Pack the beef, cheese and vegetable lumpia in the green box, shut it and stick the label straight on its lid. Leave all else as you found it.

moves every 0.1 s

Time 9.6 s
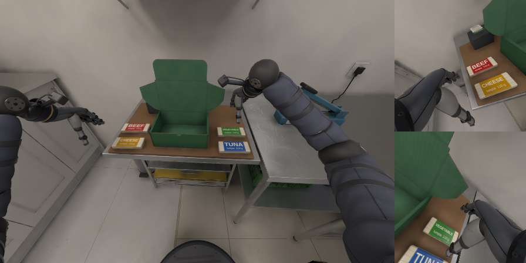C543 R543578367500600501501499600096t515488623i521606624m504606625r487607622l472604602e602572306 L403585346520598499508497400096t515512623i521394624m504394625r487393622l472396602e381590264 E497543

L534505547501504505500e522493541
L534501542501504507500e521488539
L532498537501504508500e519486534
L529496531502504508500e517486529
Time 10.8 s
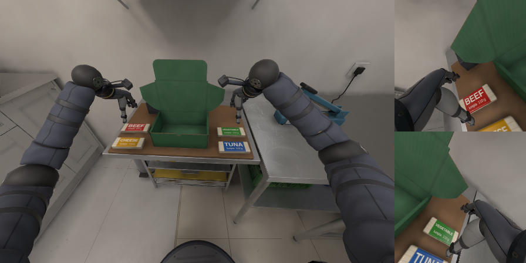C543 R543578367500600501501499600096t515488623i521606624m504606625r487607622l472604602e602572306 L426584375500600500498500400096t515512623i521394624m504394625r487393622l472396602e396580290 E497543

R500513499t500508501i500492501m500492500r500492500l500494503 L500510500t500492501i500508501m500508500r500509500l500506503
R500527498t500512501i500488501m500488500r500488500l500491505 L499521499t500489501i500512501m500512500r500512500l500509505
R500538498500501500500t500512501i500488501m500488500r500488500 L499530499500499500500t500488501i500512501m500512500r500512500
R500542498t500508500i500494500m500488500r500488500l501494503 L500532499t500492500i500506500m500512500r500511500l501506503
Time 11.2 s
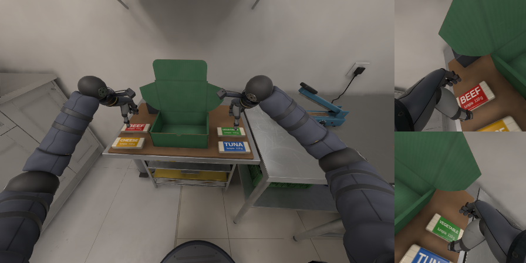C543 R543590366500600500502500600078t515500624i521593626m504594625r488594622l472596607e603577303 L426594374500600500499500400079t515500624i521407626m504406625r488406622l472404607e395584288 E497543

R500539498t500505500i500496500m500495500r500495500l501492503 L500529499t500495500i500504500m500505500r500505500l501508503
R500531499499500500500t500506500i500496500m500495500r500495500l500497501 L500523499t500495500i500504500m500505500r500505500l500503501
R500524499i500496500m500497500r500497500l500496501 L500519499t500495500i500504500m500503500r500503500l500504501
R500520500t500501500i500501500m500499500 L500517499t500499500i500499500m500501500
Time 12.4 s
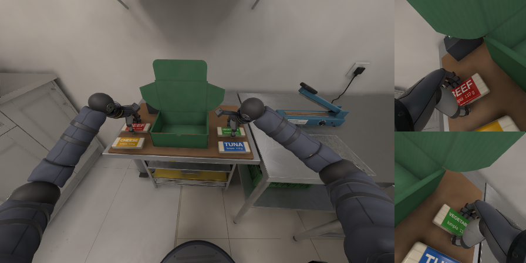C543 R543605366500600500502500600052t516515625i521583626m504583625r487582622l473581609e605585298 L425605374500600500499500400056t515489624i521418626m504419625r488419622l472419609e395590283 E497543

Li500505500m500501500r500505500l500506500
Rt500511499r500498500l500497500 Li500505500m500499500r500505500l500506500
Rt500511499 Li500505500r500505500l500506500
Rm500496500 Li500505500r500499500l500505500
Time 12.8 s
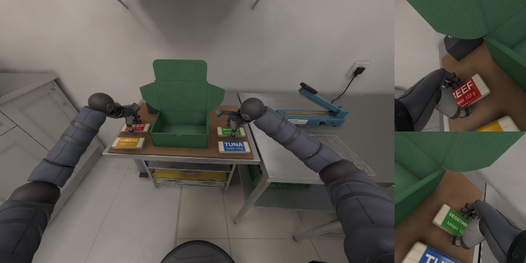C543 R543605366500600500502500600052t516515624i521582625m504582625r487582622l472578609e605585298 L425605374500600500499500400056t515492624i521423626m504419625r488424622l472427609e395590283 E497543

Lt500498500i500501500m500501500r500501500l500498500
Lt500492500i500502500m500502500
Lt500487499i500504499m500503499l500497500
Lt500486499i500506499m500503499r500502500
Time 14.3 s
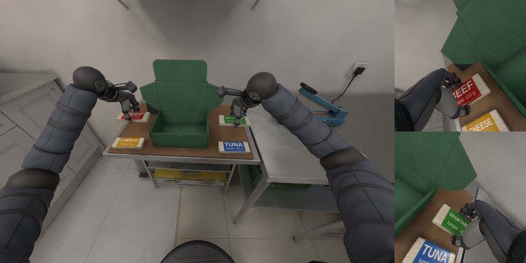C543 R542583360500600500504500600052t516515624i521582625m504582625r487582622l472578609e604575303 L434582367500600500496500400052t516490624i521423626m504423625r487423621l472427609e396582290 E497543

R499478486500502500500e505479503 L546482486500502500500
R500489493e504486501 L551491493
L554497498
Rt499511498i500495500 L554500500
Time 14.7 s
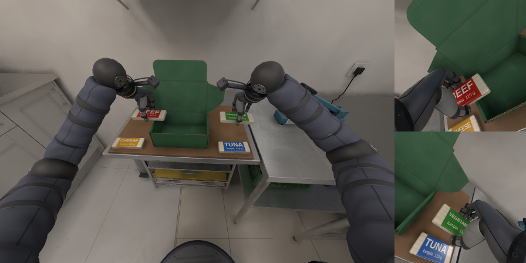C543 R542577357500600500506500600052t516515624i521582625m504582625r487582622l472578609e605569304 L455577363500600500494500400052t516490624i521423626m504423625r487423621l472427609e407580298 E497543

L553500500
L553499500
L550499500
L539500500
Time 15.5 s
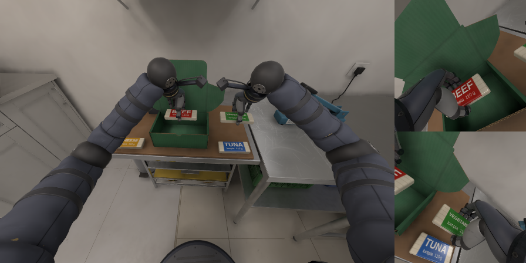C543 R542577357500600500506500600052t515515624i521582625m504582625r487582622l472578609e605569304 L485577363500600500494500400052t516490624i521423626m504423625r487423621l472427609e426576308 E497543

hold
hold
L500514500
L500529500
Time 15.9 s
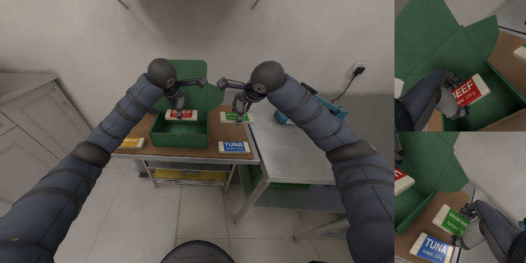C543 R542577357500600500506500600052t515515624i521582625m504582625r487582622l472578609e605569304 L485579363500600500494500400052t516490624i521423626m504423625r487423621l472427609e426577307 E497543

L500541501
L500544501
L500539500
L500529499
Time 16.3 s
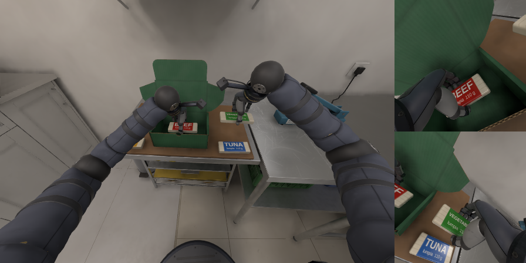C543 R542577357500600500506500600052t515515624i521582625m504582625r487582622l472578609e605569304 L486596363500600500494500400052t516490624i521423626m504423625r487423621l472427609e423587302 E497543

L500523500
L500519500t499490499i500506499r500501500
L500511500t500497500i500502500m500501500
Lt500501500i500499500m500499500r500499500l500499500
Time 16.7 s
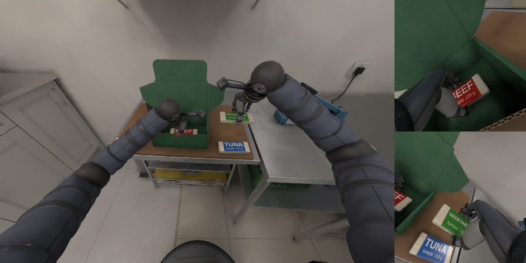C543 R542577357500600500506500600052t515515624i521582625m504582625r487582622l472578609e605569304 L486605363500600500494500400052t515490624i521423626m504422625r487423622l472427609e422591300 E497543

Lt500502500i500498500m500498500r500498500l500497500
L500499499t500503500i500496500m500496500r500496500l500496500
Lt500504500i500496500m500495500r500495500l500495500
Lt500505500i500491500m500491500r500490500l500485500
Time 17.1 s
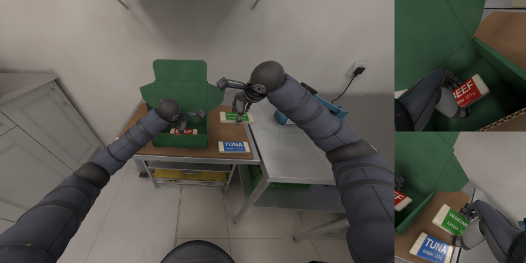C543 R542577357500600500506500600052t515515624i521582625m504582625r487582622l472578609e605569304 L486604363500600500494500400060t515493624i521419626m504419625r487419622l472423609e422591300 E497543

Lt500502500m500493500
hold
Lt500499500
hold
hold
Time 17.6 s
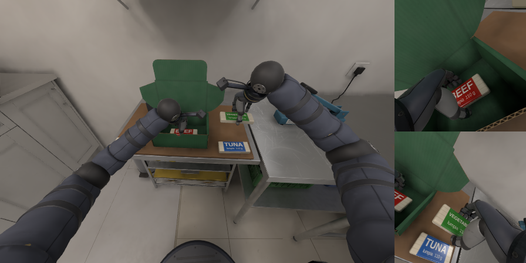C543 R542577357500600500506500600052t515515624i521582625m504582625r487582622l472578609e605569304 L486604363500600500494500400068t515495624i521412626m504412625r487411622l472411609e422591300 E497543

L500486500
L500471500
L500458500e504475514
R498499500 L499452499
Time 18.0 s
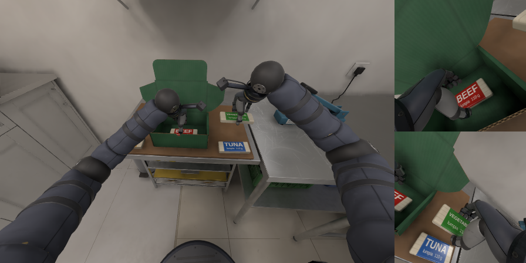C543 R542577357500600500506500600052t515515624i521582625m504582625r487582622l472578609e605569304 L486594364500600500494500400068t515495624i521412626m504412625r487411622l472411609e423586303 E497543

R487499501e494491506 L492450500
R473499503e490481511 L483456500
R459499505e477479518 L466473499
R450499505e468481521 L453489499
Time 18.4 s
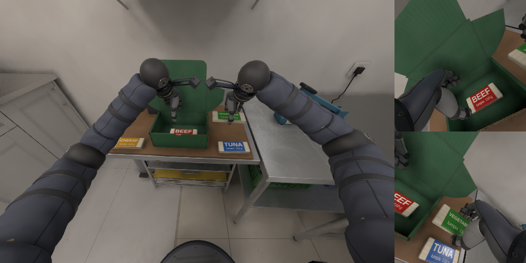C543 R532577358500600500506500600052t515515624i521582625m504582625r487582622l472578609e599563309 L478576363500600500494500400068t515495624i521412626m504412625r487411622l472411609e420576306 E497543

R446499506e462483521 L447499500
R447499506e458487519 L447501500
R449499506e456491516 L448502499
R449499506 L448501499t500503500i500497500m500497500r500497500l500496499
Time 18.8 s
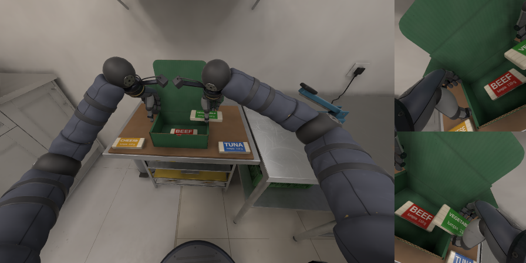C543 R509577361500600499506501600052t515515624i521582625m504582625r487582622l472578609e581558317 L456577363500600500494500400068t515495624i521412626m504412625r487411622l472411609e405578298 E497543

R448499506 L449504495
R451500505e459483508 L451507489500499500500
R461500504e472476503 L456512480500498500500
R474498503e481479501 L464515473500498500500e471511466
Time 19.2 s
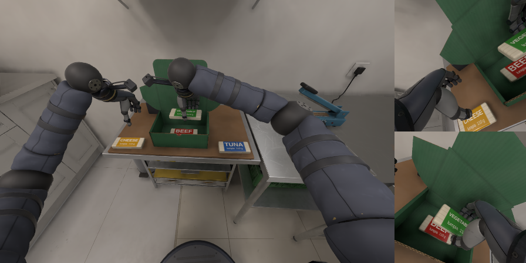C543 R489576363501600500506500600052t515515624i521582625m504582625r487582622l472578609e564550320 L435579359501600501495501400074t515498624i521409626m504409625r487408622l472407608e392580286 E497543

R488498501e491488500 L475513475499498501500
Re499497500 L485509481
L493507489500499500500
R501500501 L496503495
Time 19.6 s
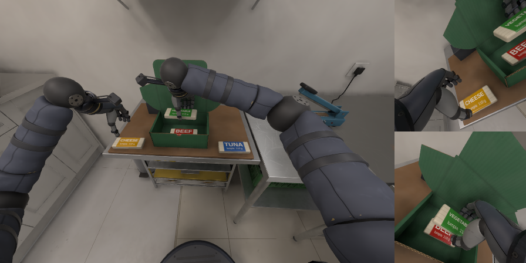C543 R486577363500600500506500600052t515515624i521582625m504582625r487582622l472578609e561548321 L427584350500600501498501400074t515498624i521409626m504409625r487408622l472407608e384583276 E497543

hold
hold
hold
hold
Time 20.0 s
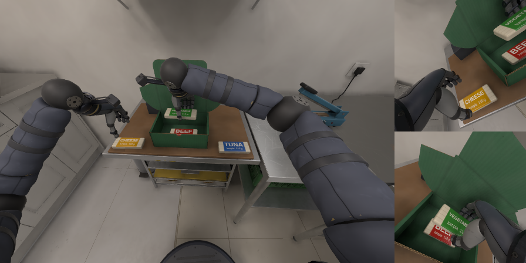C543 R486577364500600500506500600052t515515624i521582625m504582625r487582622l472578609e561548321 L426584350500600501498501400074t515498624i521409626m504409625r487408622l472407608e384583275 E497543

R500511500 L500510499
R500524500 L499521498
R500535500 L499530497
R500537500 L499532497t500496500i500503500m500504500r500504500l500504501
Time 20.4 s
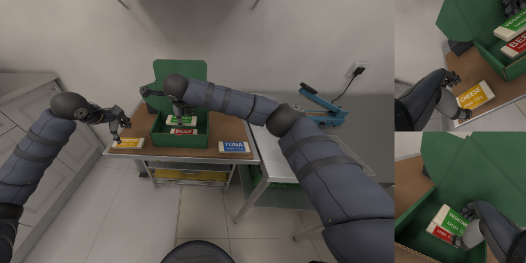C543 R486588364500600500506500600052t515515624i521582625m504582625r487582622l472578609e562553321 L426594349500600500498500400074t515498624i521409626m504409625r487409622l472407608e383586271 E497543

R500531499t499510499m500495499r501498499e504515499 L500528498t500495500m500505500r500505500
R500524500e504509499 L500523499i500504500m500504500l500503501
R500519500 L500520499t500497500i500501500m500501500
R500516500 L500517500t500493500i500503500m500502500
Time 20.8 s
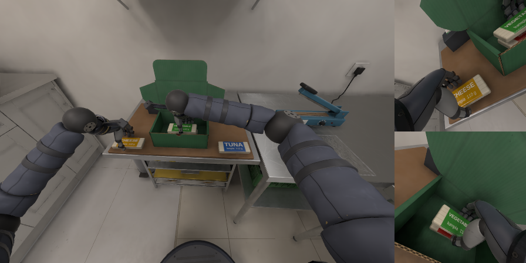C543 R485599364500600500506500600052t515515624i521581625m504581625r488582621l472578609e563559320 L426604349500600500498500400065t515493624i521413626m504413625r487413622l472411609e382591266 E497543

R500509500 L500510500t500498500i500500499m500501500
Lt500501500i500501500m499500500
Lm500499500
R500500499t500508499i500496500m500497499r500499500 L500499500t500496500i500505500m500504500r500504500l500504500
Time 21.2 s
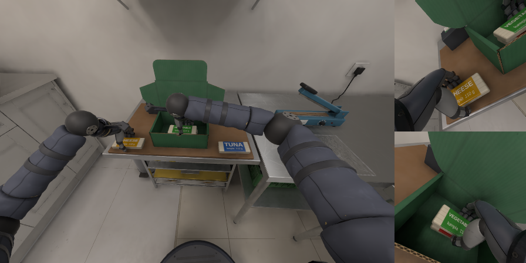C543 R485600364500600500506500600052t515515624i521581625m504581625r488582621l472578609e563560320 L426606349500600500498500400063t515492624i521414626m504414625r487413622l472411609e382591265 E497543

Rt500503500i500499500m500499500 Lt500495500r500505500l500505500
Rt500499500i500501500m500501500r500501500l500501500 Li500505500m500505500r500505500l500505500
Rt500498500i500502500m500502500r500502500l500503500 Lt500501500i500505500m500505500r500505500l500504500
Rt500497500i500504500m500504500r500504500l500504500 Li500505500m500505500r500505500l500505500
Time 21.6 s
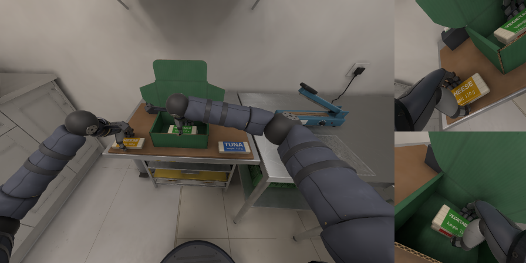C543 R485600363500600500506500600056t515513624i521583625m504583625r488583621l472580609e563560320 L426606349500600500498500400054t515489624i521420625m504420625r487420622l472418609e382591265 E497543

Rt500496500i500505500m500504500r500505500l500505500 Lt500498500i500501500m500499500r500505500l500505500
Rt500493500i500505500m500504500r500505500l501509500 Lt500491500i500501500m500499500
Rm500503500l501507500 Lt500486499i500502500m500501500r500501500
Ri500501500 Li500505500r500502500
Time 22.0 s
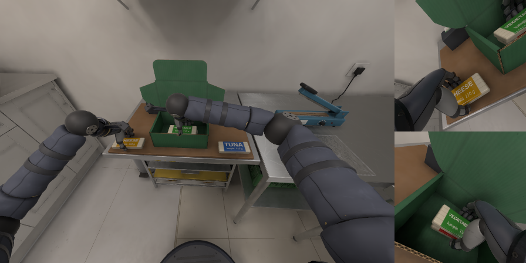C543 R485600364500600500506500600067t515506624i521588625m504588625r488588621l473589609e563560320 L426606349500600500498500400052t516487625i521420626m504420625r487421622l472422609e382591265 E497543

Rl500502500 Lt500488498i500507499m500504499l500501500
Li500508499l500502500
hold
Lt499488499r501503499
hold
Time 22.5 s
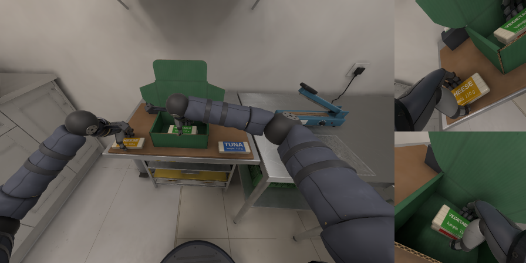C543 R485600363500600500506500600068t515505624i521588625m504588625r488589621l473589609e563560320 L426606349500600501498501400052t516488624i521421625m504421625r487422622l472424609e382591265 E497543

hold
R501485500 L500484500
R501468500 L501468501
R501455500 L506457507
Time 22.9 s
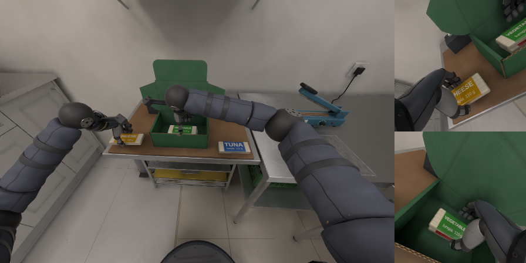C543 R486591364500600500506500600068t515505624i521588625m504588625r488589621l473589609e563557320 L426597349500600501498501400052t516488624i521421625m504421625r488422621l472424609e382589268 E497543

R505451499 L512455514
R520459498 L520458523499502500500
R537472496e534486496 L528464529
R549487495e546494493 L538473526500502501500
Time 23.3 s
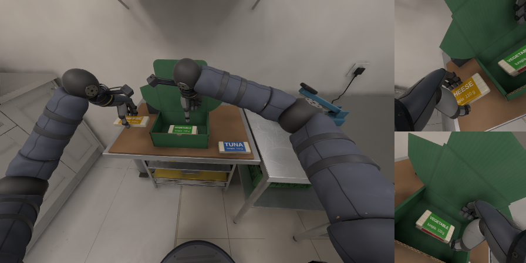C543 R496576362500600500506500600068t515505624i521588625m504588625r488589621l473589609e569549320 L436580359500600499496499400052t515488624i521421625m504421625r488422621l472424609e391582285 E497543

R554496495e549502490 L546481519
R554501494e551507486 L551489510501501500500
R554501493e551506482 L553496503
R554502494e548504479 L554500500
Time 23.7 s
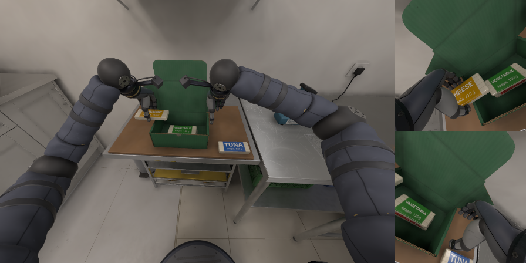C543 R520576360500600500506500600068t515505624i521588625m504588625r488589621l473589609e591551314 L457577363500600500495500400052t515488624i521421625m504421625r488422621l472424609e405578298 E497543

R554501495 L554499500
R554500494 L554499500
R550500494 L551499500
R538501495 L540500500
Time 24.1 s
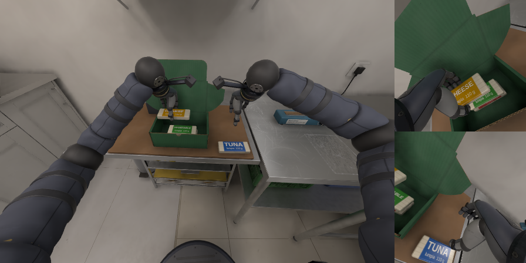C543 R541577358500600500506500600068t515505624i521588625m504588625r488589621l473589609e609553303 L480577363500600500494500400052t515488624i521421625m504421625r488422621l472424609e421576306 E497543

R524501497 L526500500
R512500499 L513500500
R506500499 L505500500
hold
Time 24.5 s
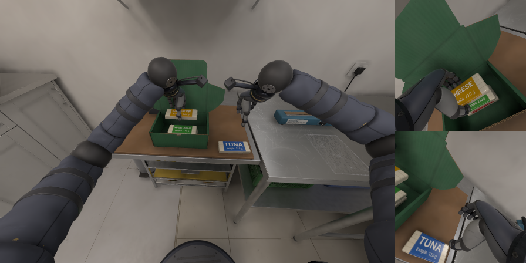C543 R547577357500600500506500600068t515505624i521588625m504588625r488589621l473589609e615554298 L485577364500600500495500400052t515488624i521421625m504421625r488422621l472424609e427576308 E497543

L501499499
hold
hold
L500515500
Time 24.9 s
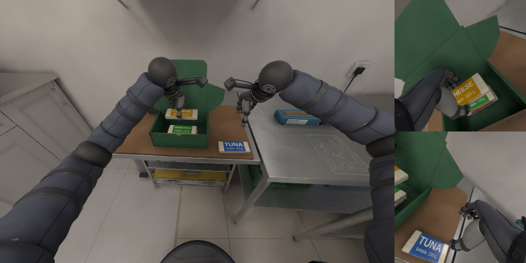C543 R547577357500600500506500600068t515505624i521588625m504588625r488589621l473589609e615554298 L485577363500600500495500400052t515488624i521421625m504421625r488422621l472424609e427576308 E497543

L500530500
L500535500
L499530501
L499525500e493512493
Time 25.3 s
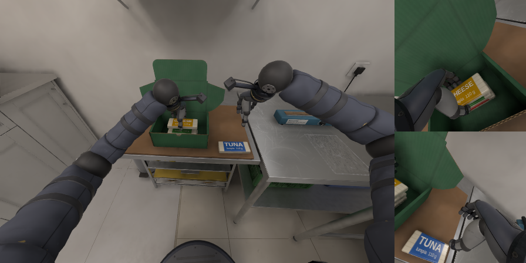C543 R547577357500600500506500600068t515505624i521588625m504588625r488589621l473589609e615554298 L485591364500600500495500400052t515488624i521421625m504421625r488422621l472424609e425584304 E497543

L500521500t500490499i500505499m500502500r500502500
L500512500t500497500i500502500m500501500r500501500
L500504499t500501500i500499500m500499500r500499500l500499500
Lt500502500i500498500m500498500r500498500l500497500
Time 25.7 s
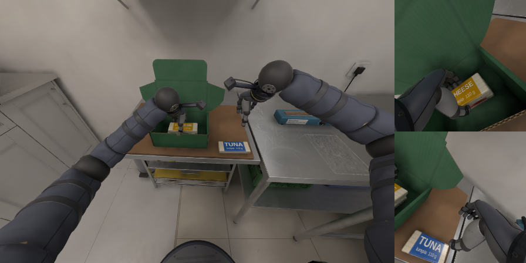C543 R547577357500600500506500600068t515505624i521588625m504588625r488589621l473589609e615553298 L485595364500600500495500400054t516489624i521420625m504420625r488421621l472424609e423586303 E497543

Lt500503500i500497500m500496500r500496500l500496500
Lt500504500i500496500m500495500r500495500l500495500
Lt500505500i500493500m500493500r500492500l500488499
hold
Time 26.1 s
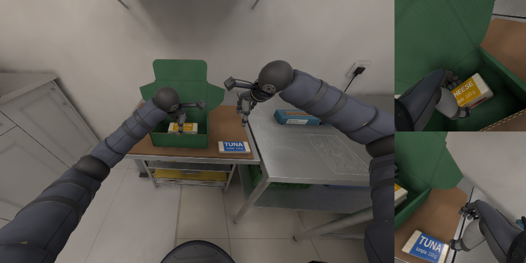C543 R547577357500600500506500600068t515505624i521588625m504588625r488589621l473589609e615553298 L485595364500600500495500400065t516494624i521414625m504413625r487414622l472413609e423586303 E497543

L500500500
hold
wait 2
L500486499
L499471498t499503500i500496500m500496500r500496500l500497499
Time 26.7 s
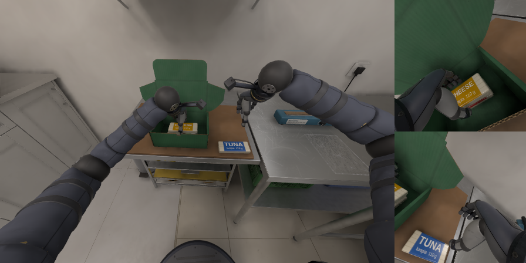C543 R547577357500600500506500600068t515505624i521588625m504588625r488589621l473589609e615553298 L486593363500600500495500400068t516495624i521412625m504412625r487411622l472410608e424585303 E497543

L499457496t499512500i500488500m500488500r500489500l500490496
L498451494t500517499i500483499m500483500r500485500l500487494e503469512
L496449491r500489500l500490495e494459511
L493449490r500493500e486451508
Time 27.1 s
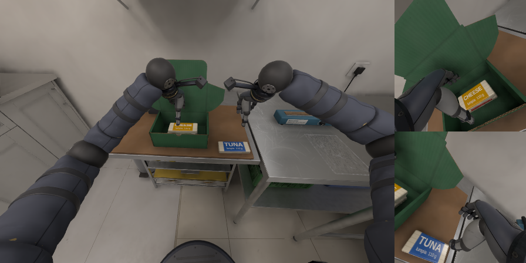C543 R547577357500600500506500600068t515505624i521588625m504588625r488589621l473589609e615554298 L484574361500600500494500400096t515511624i521395624m504396625r487397622l472397603e424572308 E497543

L493449490501500500500r500496500e483446504
R500499500 L494448493503500500500e483444500
L495448495507500499500e482446495
L496448497510500499500e483449491
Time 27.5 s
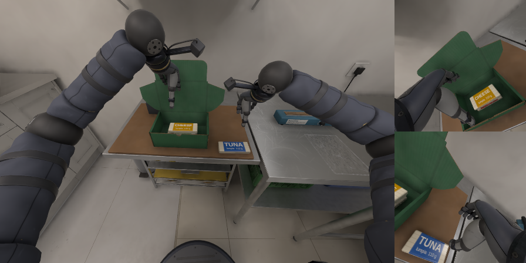C543 R547577357500600500506500600068t515505624i521588625m504588625r488589621l473589609e615554298 L482552358500600506495506400096t515512623i521394624m504394625r487393622l472396602e417549308 E497543

L497448499511500499500e492457492
L498449502511500499500
L499456514510500499500
L500466527509500500500
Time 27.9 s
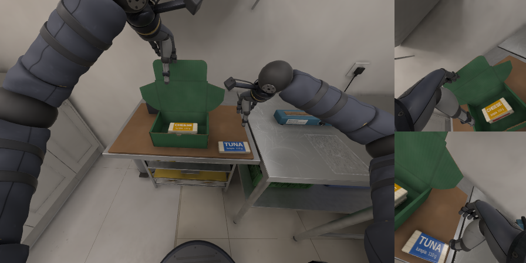C543 R547577357500600500506500600068t515505624i521588625m504588625r488589621l473589609e615554298 L481530361501598522495522403096t515512623i521394624m504394625r487393622l472396602e416534306 E497543

L501482540505500500500
L502495546
L502502539
L502502526
